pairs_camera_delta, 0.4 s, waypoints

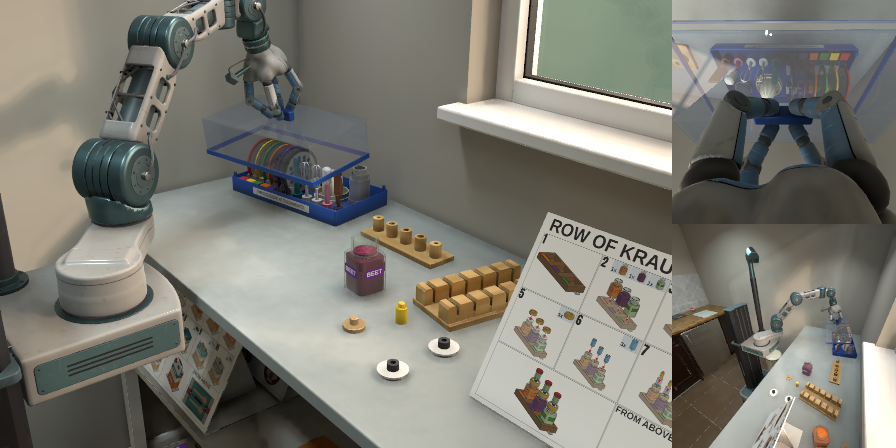R -133 -268 1804, 24 77 59, -6 -59 80, 26, tips 0 -22 156, 22 0 156, 0 23 156, -23 0 157. Base. Camera 701, -1 -92 -39

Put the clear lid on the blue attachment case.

position x=+35 y=+9 z=+46 rotation rx=+1.0 ry=+0.5 rz=-0.9 grip=-15 thumb thumb_x=+0 thumb_y=+16 thumb_z=-7 index index_x=-24 index_y=+0 index_z=-13 middle middle_x=+0 middle_y=-25 middle_z=-13 ring ring_x=+25 ring_y=+0 ring_z=-13 | base forward=+0 left=+0 turn_left=+0.0
